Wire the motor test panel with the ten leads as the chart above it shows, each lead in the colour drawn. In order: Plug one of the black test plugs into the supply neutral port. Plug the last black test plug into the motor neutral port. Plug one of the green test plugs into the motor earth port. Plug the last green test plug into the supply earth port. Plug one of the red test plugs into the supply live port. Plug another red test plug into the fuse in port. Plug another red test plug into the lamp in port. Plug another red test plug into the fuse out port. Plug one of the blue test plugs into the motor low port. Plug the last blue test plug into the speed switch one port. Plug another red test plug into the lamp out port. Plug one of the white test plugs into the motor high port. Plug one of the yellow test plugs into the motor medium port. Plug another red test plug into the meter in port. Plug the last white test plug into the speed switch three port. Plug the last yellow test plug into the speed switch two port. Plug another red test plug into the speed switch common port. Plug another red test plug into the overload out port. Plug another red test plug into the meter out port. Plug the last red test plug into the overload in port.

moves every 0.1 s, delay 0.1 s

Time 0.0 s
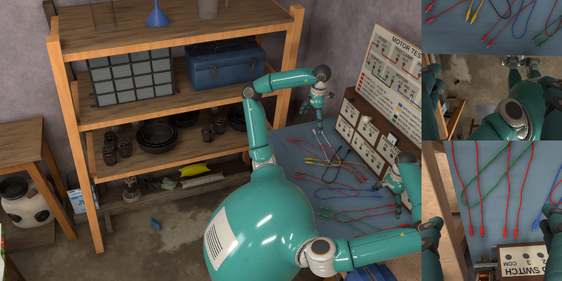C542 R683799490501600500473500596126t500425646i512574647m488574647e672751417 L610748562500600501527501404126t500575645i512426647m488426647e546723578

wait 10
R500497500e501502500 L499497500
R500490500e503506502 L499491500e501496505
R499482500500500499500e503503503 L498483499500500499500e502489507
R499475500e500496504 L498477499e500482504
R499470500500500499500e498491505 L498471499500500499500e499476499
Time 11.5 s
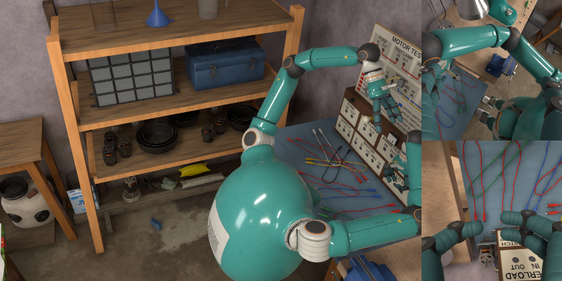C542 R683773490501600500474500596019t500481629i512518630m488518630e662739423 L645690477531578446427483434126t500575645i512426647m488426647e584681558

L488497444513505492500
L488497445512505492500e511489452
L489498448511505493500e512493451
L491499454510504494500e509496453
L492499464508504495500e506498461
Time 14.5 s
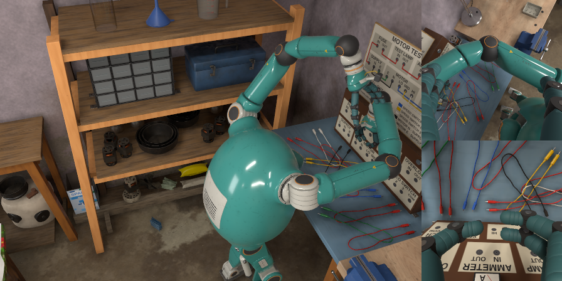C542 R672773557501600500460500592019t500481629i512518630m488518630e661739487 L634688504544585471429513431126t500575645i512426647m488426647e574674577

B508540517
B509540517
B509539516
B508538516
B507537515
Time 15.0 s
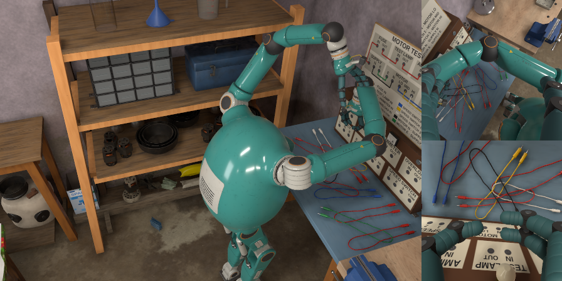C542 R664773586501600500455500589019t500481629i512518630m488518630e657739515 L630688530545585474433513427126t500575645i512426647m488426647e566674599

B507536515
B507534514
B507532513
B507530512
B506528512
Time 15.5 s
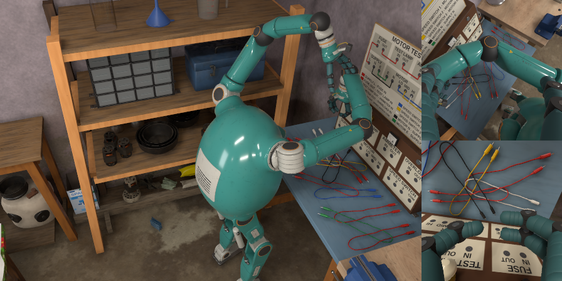C542 R656773609501600501450500587019t500481629i512518630m488518630e653739538 L625688552547585476437513424126t500575645i512426647m488426647e557674618

B505525511
B505523510
B504520508
B504517507
B503514505
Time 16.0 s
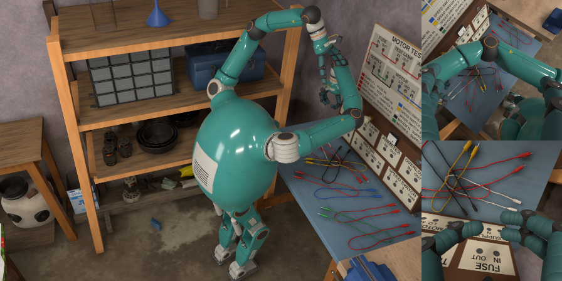C542 R650773625501600501447500585019t500481629i512518630m488518630e650739554 L621688566547585477439513421126t500575645i512426647m488426647e551674630

B502511504
B501507503
B501504502
hold
hold
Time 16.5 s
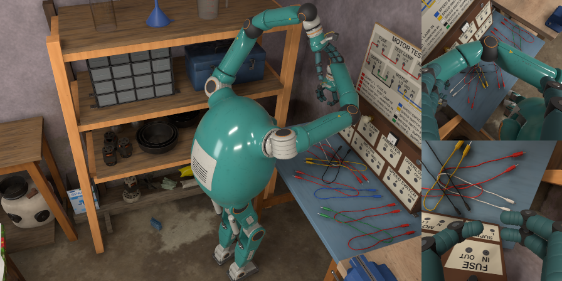C542 R648773629501600501446500584019t500481629i512518630m488518630e648739558 L620688570548585478440513421126t500575645i512426647m488426647e549674633

hold
hold
hold
hold
hold
R506509497e503500495
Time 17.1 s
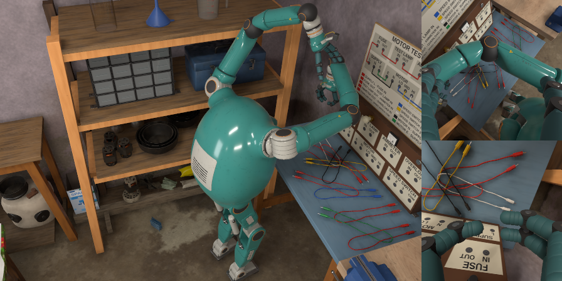C542 R648773629501600501446500584019t500481629i512518630m488518630e648739558 L620688570548585478440513421126t500575645i512426647m488426647e549674633

R512519495e505499489
R520529492e507500484
R525536490e508507483
R528542488501499499500e508518482
R529544487502496498500e508523481
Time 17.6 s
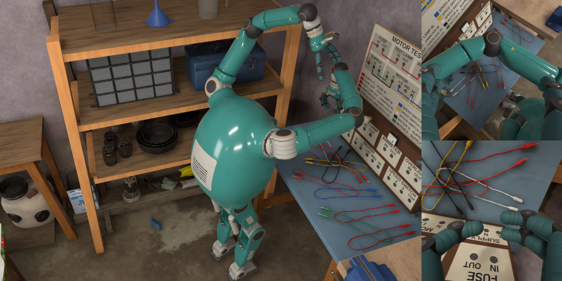C542 R657787625501600500446500584019t500481629i512518630m488518630e652743550 L620688570548585478440513421126t500575645i512426647m488426647e549675633

R529544486505492497500e508523476
R529547486507489496500e508529473
R529546487508487495500e506531472
R526547488508486495500e504529473
R520547490508487496500
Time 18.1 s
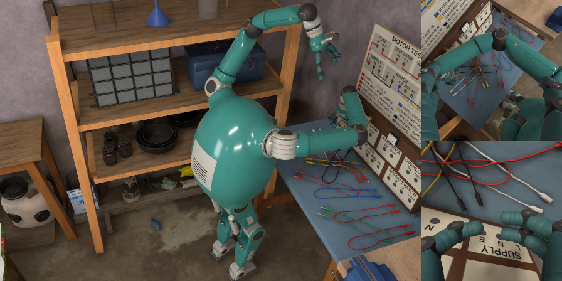C542 R673812618506599511432496573019t500481629i512518630m488518630e655757537 L620688570548585478440513421126t500575645i512426647m488426647e549674633

R514545492507489496500
R507537496504494498500
R503527499502498499500
R500515501
hold
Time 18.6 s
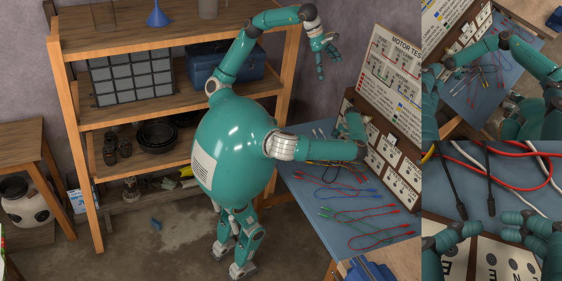C542 R678830616508598520422494563019t500481629i512518630m488518630e655766532 L620688570548585478440513421126t500575645i512426647m488426647e549674633

hold
hold
R497509501495499503500
R495518501492497506500
R496520502
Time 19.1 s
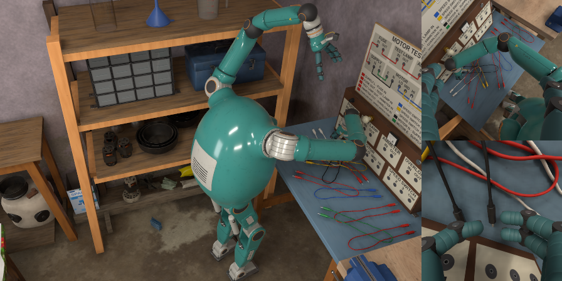C542 R677835616504599515421494561019t500481629i512518630m488518630e654768536 L620688570548585478440513421126t500575645i512426647m488426647e549674633

R499516500498499501500
R498510500
R499505501
R499503501
R500503500
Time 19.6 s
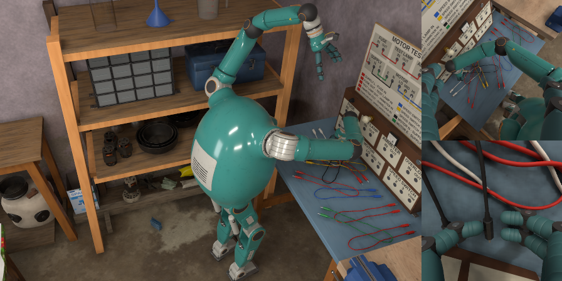C542 R676840616503599513421494561019t500481629i512518630m488518630e653771538 L620688570548585478440513421126t500575645i512426647m488426647e549674633

hold
hold
R499500500
hold
R500500500
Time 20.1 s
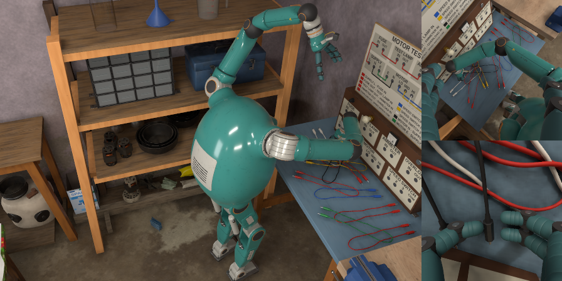C542 R676841616503599513421494561019t500481629i512518630m488518630e653771538 L620688570548585478440513421126t500575645i512426647m488426647e549674633

hold
R500501500
R500502500
hold
hold
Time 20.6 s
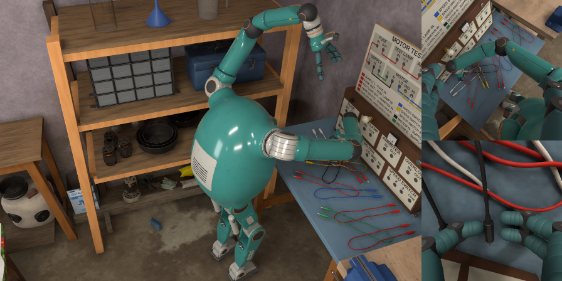C542 R676841616503599513421494561019t500481629i512518630m488518630e653771538 L620688570548585478440513421126t500575645i512426647m488426647e549674633

hold
Rt500502500i500499500m500499500
Rt500505500i500495500m500495500
hold
Rt500504500i500495500m500495500
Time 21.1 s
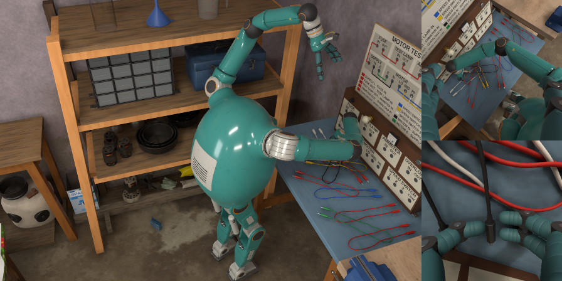C542 R676841616503599513421494561014t500484629i512515630m488515630e653771538 L620688570548585478440513421126t500575645i512426647m488426647e549674633

Rt500503500i500495500m500495500
Rt500498500i500495500m500500501
Ri500498500m500501500
Rt500504497i500497498m500496498
Rt500511493i500493495m500491495
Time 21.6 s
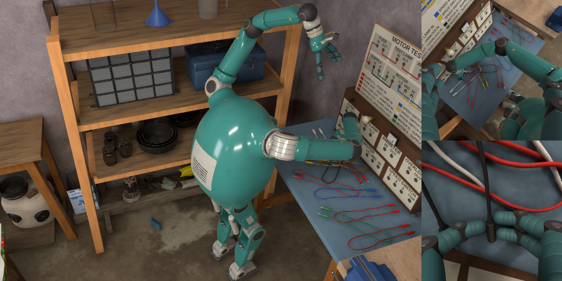C542 R676841616503599513421494561009t500485629i512510631m488512631e653771538 L620688570548585478440513421126t500575645i512426647m488426647e549674633

Rt500512493i500492495m500490495
Rt500511494m500491495
R500493500i500492496
R500482500500501500500i500491495m500490495
R497470504500507499500t500511494
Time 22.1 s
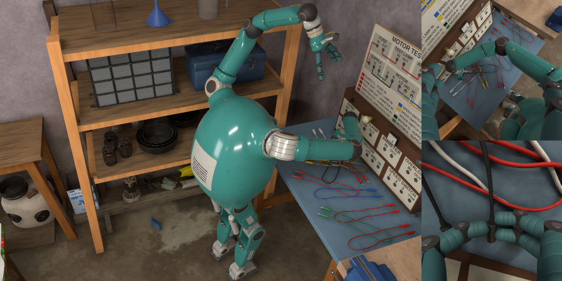C542 R676838616503599513421494561005t500488628i512510630m488511630e653770538 L620688570548585478440513421126t500575645i512426647m488426647e549674633

R493462509500516497500i500490495
R485466520500524495500t500512493m500490495e501481515
R478477533500529494500i500489494m500489494e495486531
R485493538499528495500t500514491i500488493m500487493
R501504536499525495500t500515491i500487493
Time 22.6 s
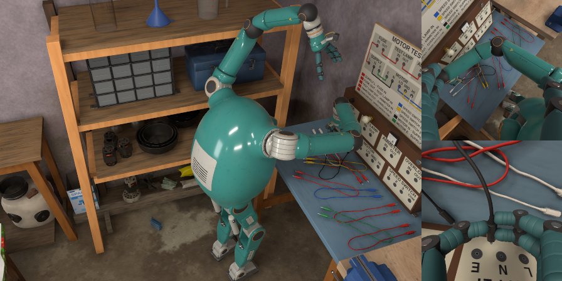C542 R669824627515598510448499586004t500488628i512510630m488510630e653763544 L620688570548585478440513421126t500575645i512426647m488426647e549674633

R513510524499517497500
R516510513500507498500
R513505505t500515490m500486492
hold
R501500500
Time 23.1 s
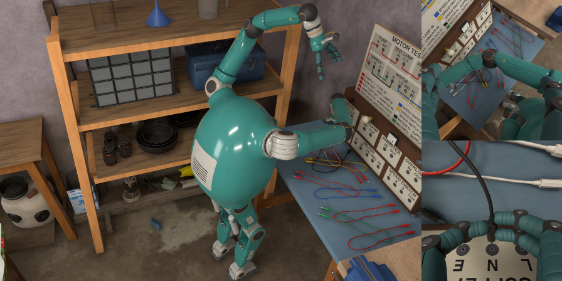C542 R675828635520598506467501594004t500489629i512509630m488511630e647764560 L620688570548585478440513421126t500575645i512426647m488426647e549674633

hold
hold
hold
R502501500501498497500
R503501501502497495500
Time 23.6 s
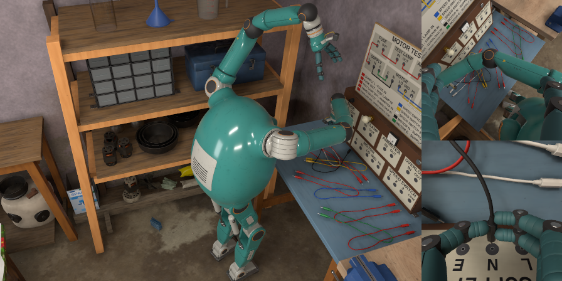C542 R676828636522597507465501594004t500489629i512509630m488511630e647764559 L620688570548585478440513421126t500575645i512426647m488426647e549674633

R505501502501498496500
R507500502
R508500503
R507500503
R508500503
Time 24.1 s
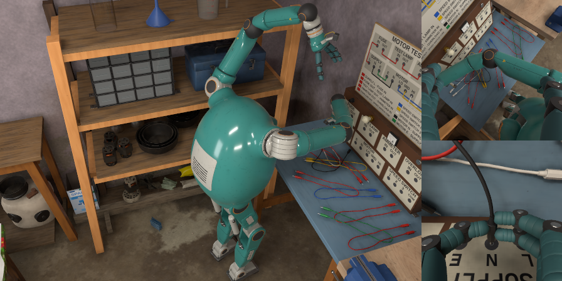C542 R679828637525597508464502593004t500489629i512510631m488510630e647764559 L620688570548585478440513421126t500575645i512426647m488426647e549674633

R510499503
R513499503
R513500503
R514499503501500499500
R512499503
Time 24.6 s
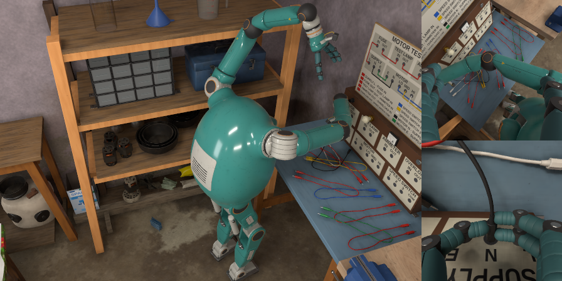C542 R681828638524597508463502593004t500489629i512510631m488510630e645764562 L619688570548585478440513421126t500575645i512426647m488426647e549674633

R513499503
R512499503
R508499502
R504499500
R503499500
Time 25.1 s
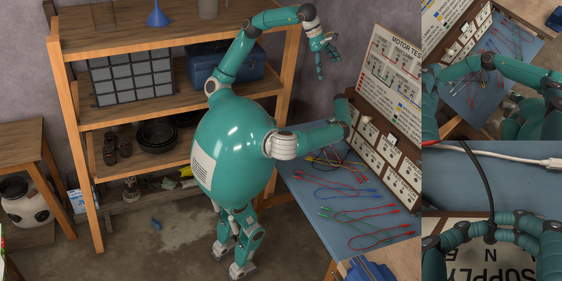C542 R681828638525596509463501593004t500489629i512510631m488510630e646764562 L619688570548585478440513421126t500575645i512426647m488426647e549674633

hold
hold
R501500500i500487492m500487493
R500500499t500510493i500492494m500491495
R499500499t500501498i500501498m500500498
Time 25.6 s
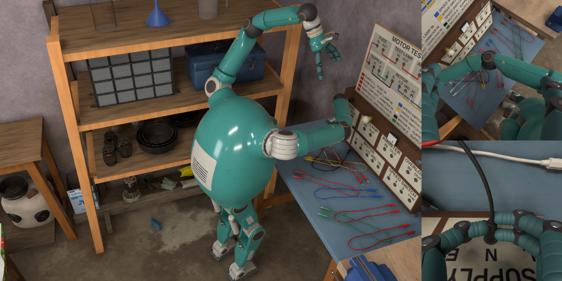C542 R681828638525596509463501593004t500489629i512510631m488510630e646764561 L620688570548585478440513421126t500575645i512426647m488426647e549674633

R498499499t500494501i500507500m500506500
R494493498t500492501i500508500m500507500
R489487494t500493502m500507501
R488482484501497500500t500497500i500503500m500503500e514490475
R489483472503495500500m500501500e518490459
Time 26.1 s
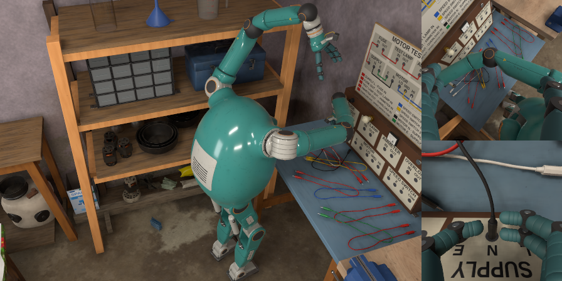C542 R677823635525596510462501592020t500481630i512518630m488518630e649762555 L620688570548585478440513421126t500575645i512426647m488426647e549674633

R496487460504494500500
R503494453504493501500
R510503451504492502500
R514509455504492501500
R518517468504493501500
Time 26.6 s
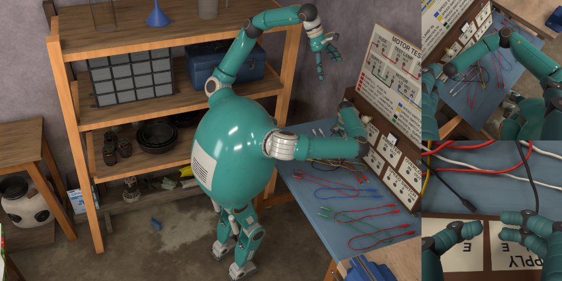C542 R679821614523595519452494587020t500481629i512518630m488518630e656761531 L620688570548585478440513421126t500575645i512426647m488426647e549674633

R519525483503495501500
R517525496
R512519502
R506510503
hold
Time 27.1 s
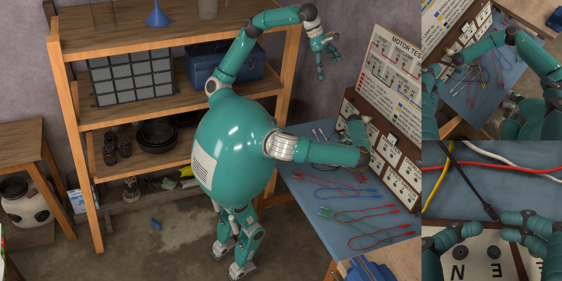C542 R687832608521595524446491584020t500481629i512518630m488518630e655767523 L620688570548585478440513421126t500575645i512426647m488426647e549674633

hold
hold
R499499497501492500500t500498500i500502500m500502500
R498500495501485500500
R500508498501488500500
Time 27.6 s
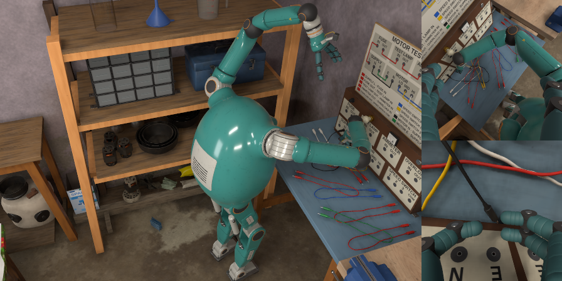C542 R686832607518595527438490578022t500480629i512519630m488519630e655766520 L620688570548585478440513421126t500575645i512426647m488426647e549674633

R502516503
R502518505
R503515505
R503511503e500503506
R501509502
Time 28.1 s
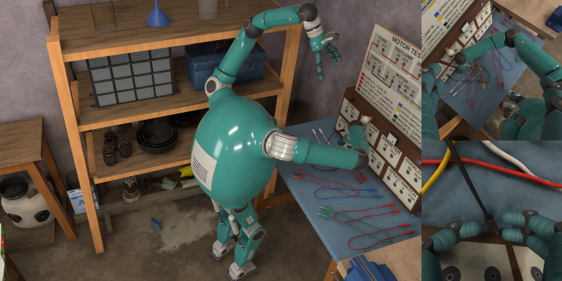C542 R687839609517595528435490575023t500479629i512520630m488520630e654770522 L620688570548585478440513421126t500575645i512426647m488426647e549674633

hold
hold
R500500500
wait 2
R500501500
R500502500
hold
R500503500t500500501
R500504500i500501501
R500500500
hold
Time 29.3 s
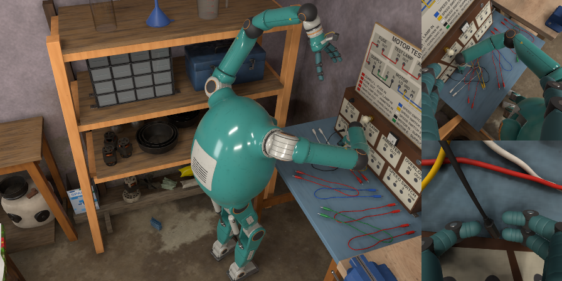C542 R687841609517595528435490575023t500479629i512520630m488520630e654771523 L620688570548585478440513421126t500575645i512426647m488426647e549674633

hold
Rt500499501
hold
hold
Rt500505500i500495500m500495500
hold
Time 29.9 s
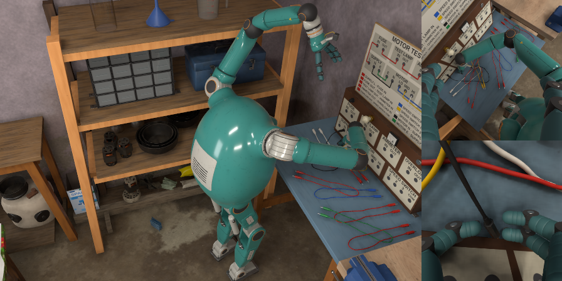C542 R687841609517595528435490575023t500479630i512520631m488520630e654771523 L620688570548585478440513421126t500575645i512426647m488426647e549674633

Ri500495500
Rt500503500i500495500m500495500
Rt500503500i500495500m500495500
Rt500503500i500495500m500501500
Rt500501500i500496501m500502500
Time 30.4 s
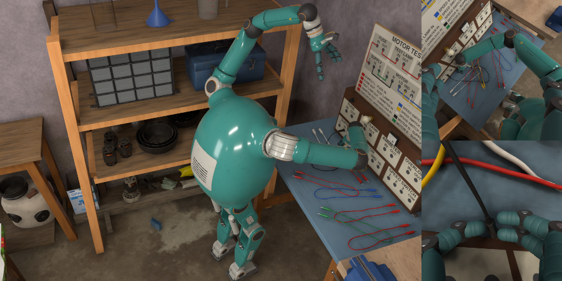C542 R687841609517595528435490575011t500485630i512513630m488513631e654771523 L620688570548585478440513421126t500575645i512426647m488426647e549674633

Rt500498500i500496501
Rt500504497i500498499m500495498
Rt500511493i500494496m500490496
Rt500516489i500490493m500486493
Rt500514491i500489493
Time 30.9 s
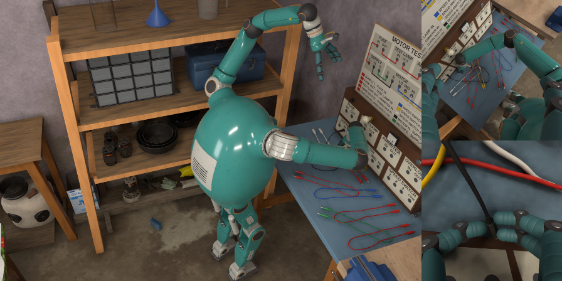C542 R687841609517595528435490575006t500488628i512510630m488513630e654771523 L620688570548585478440513421126t500575645i512426647m488426647e549674633

R499499499i500488493m500486493
R495496498t500513492
R491491497499500499500t500511494i500490495m500488494
R488484497t500509495i500492496m500490495
R488483497
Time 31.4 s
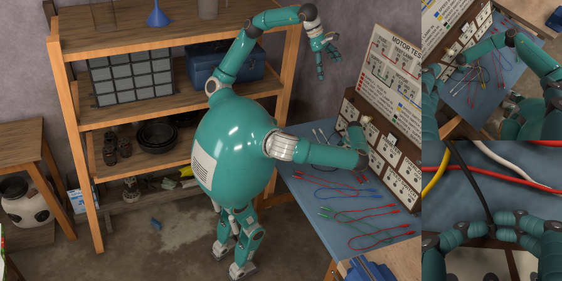C542 R686839608518595527435491575006t500488628i512510630m488512631e655770522 L620688570548585478440513421126t500575645i512426647m488426647e549674633

R493491498
hold
hold
R500500500
R500496500500501500500
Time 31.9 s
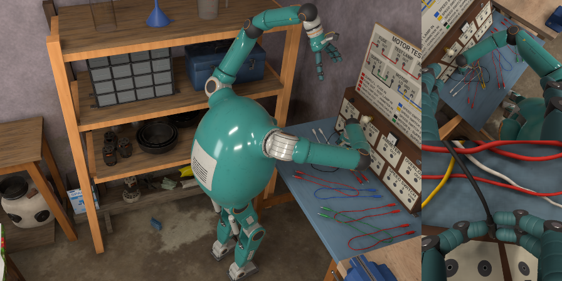C542 R682835607518595527435491575006t500488629i512510630m488512631e655768520 L620688570548585478440513421126t500575645i512426647m488426647e549674633

R499487499499504498500
R496480494496509495500
R490477483490520489500
R491482478486527484500t500511494i500490494m500489493
R504492482485528484500t500512493i500489493m500488493
